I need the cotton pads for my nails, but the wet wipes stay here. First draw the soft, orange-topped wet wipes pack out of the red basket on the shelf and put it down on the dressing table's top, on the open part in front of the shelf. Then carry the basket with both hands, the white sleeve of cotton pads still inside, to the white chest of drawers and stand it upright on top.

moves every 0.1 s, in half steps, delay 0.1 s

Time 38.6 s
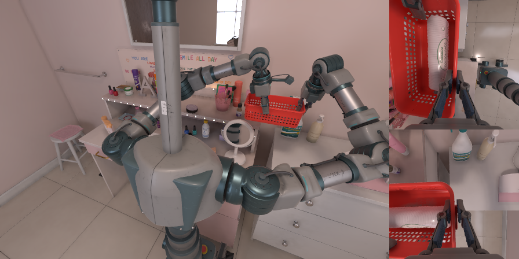C536 R618597415508593537592507462011e622593333 L577594407531595499461512409006e483572425

B501437501
B501441500
B500446500
B500451500
B500458500
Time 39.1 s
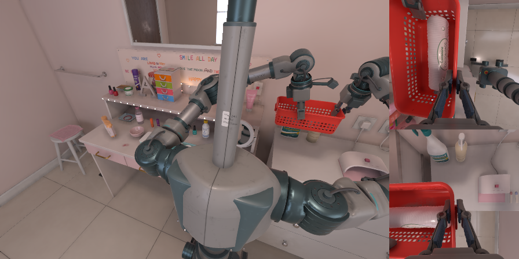C536 R647597403508593537592507463011e653593322 L606594395531595499462512409006e512572413

B501464500
B500471500
B500478500
B500486500
hold
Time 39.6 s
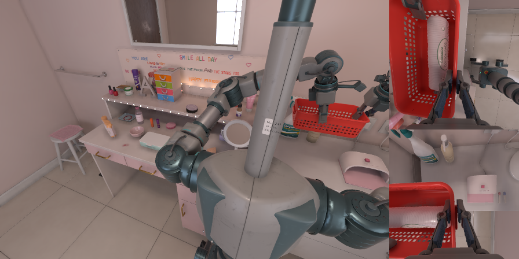C536 R662597397508593537592507463011e670593315 L621594389531595499462512409006e529572407

hold
hold
hold
hold
hold
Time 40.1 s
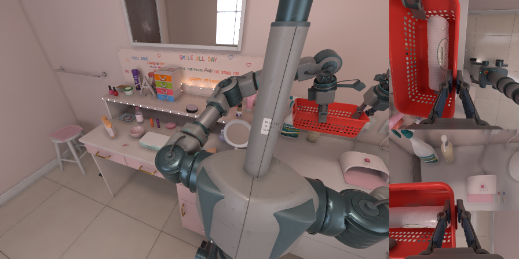C536 R661597397508593537592507463011e671593315 L620594389532595499462512408006e530572406

R508518499 L510518501 B500500500
R511542507 L513540509
R514568516 L514568518
R517586524 L517586526
R519598526 L520598530
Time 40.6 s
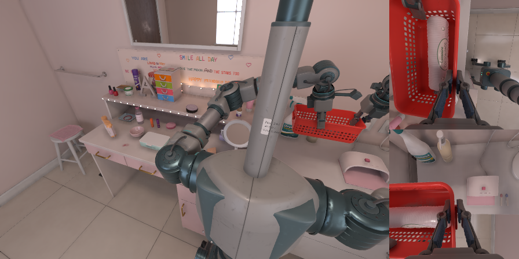C536 R665608400508593537592507462011e672597313 L624605392532595499462512408006e531577407

R521600526 L521600528502498500500
R519598522 L519598524
R514594516 L514594520
R507590511 L508590515
R503586506 L503586510
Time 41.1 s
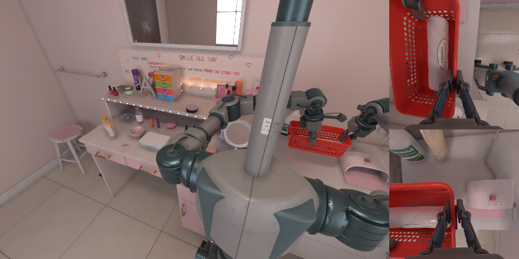C536 R670635407508593537592507462011e672606311 L629632399532595499462512408006e532592411

R500582500 L498584504
R498580496e499522492 L498580500
R498564496e499516492 L496564500
R498546496 L496544500
R498530496 L496528500
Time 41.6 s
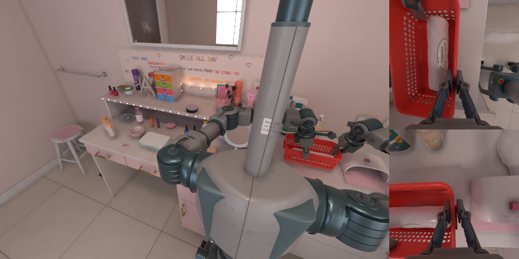C536 R671656408509592537592507462011e672613308 L630653400533594499462512408006e532604412

R498520496 L498520500
R498516496 L498516500502498500500
R498514496 L496514500
R498506496 L496506500
hold
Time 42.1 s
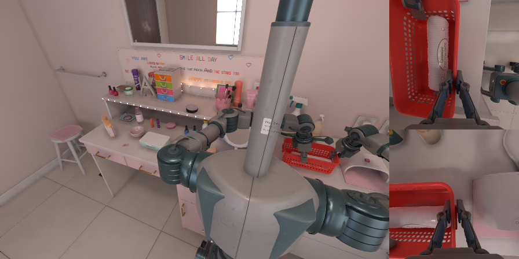C536 R670662408508592537592507462011e672615308 L630659400533594499462512408006e532607412

hold
hold
R498492498500500500500 L498496498500500500500
hold
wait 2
R498490498500500500500 L496496498500500500500
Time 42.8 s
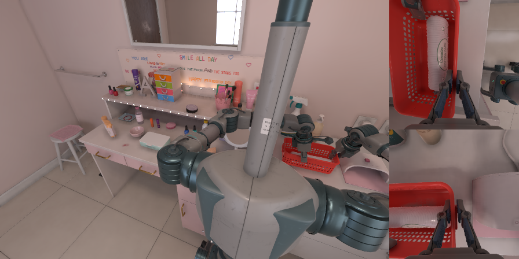C536 R670662408509592537592507462011e672615308 L630659400533594499462512408006e532607412

hold
hold
hold
hold
R498500498500500502522 L498498498502500500528
hold
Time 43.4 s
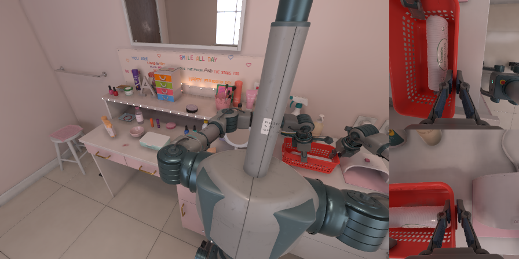C536 R670661408509592538592506462012e672615308 L630658400533594498461512409006e532607412

hold
hold
hold
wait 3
R495488495498500500500 L494488499500498500500
R494474487 L488474501502498502500
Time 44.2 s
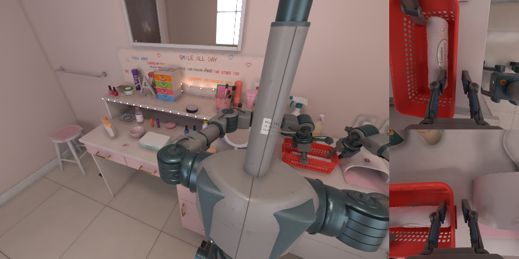C536 R670662408508592537592507462034e672615307 L630659399533594499462512409034e532607412

R495456478 L484458502
R493440471 L479446496
R490432463500500500540 L477440491
R486430453498500500540 L474440485500498498500
R483430438498500500540 L472442467500498500540
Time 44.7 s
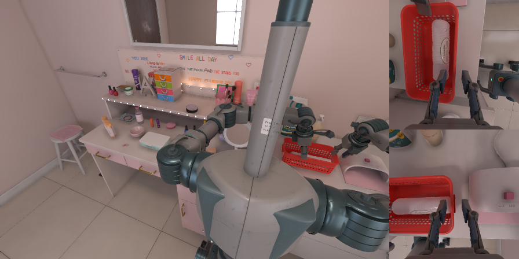C536 R669650402508592537592507462034e672611302 L626648399532595500462513408034e529601414

R481430424500500500540 L469444445500500500540
R483438425500500500538 L470444431500500500540
R485452443 L467446427498500500540
R490470467 L472454437498500500532
R496488486 L479468456
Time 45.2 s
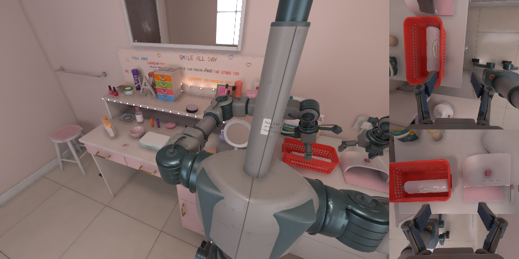C536 R666634384509592537592506462096e672605288 L618633385533594500463513408083e526593415

R498496496 L487480473
hold
L498496496
hold
hold
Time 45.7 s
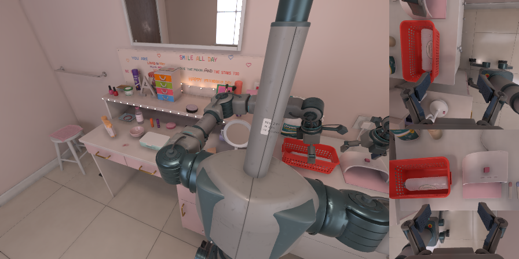C536 R666633383509593537592507462096e672604287 L616629379532595500463513408096e527590414

hold
hold
L498496500
L500496500
hold
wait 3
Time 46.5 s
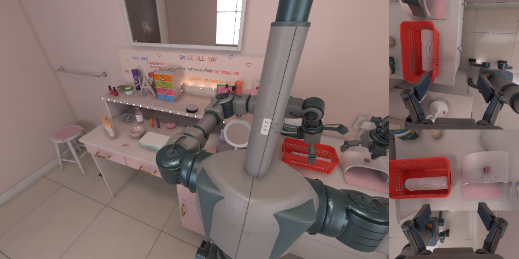C536 R666633383509593537592507462096e672604287 L616629379532595500463513408096e527590414

hold
hold
hold
hold
hold
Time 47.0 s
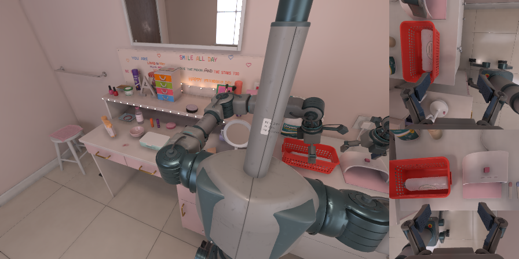C536 R666633383509593537592507462096e672604287 L616629379532595500463513408096e527590414

done
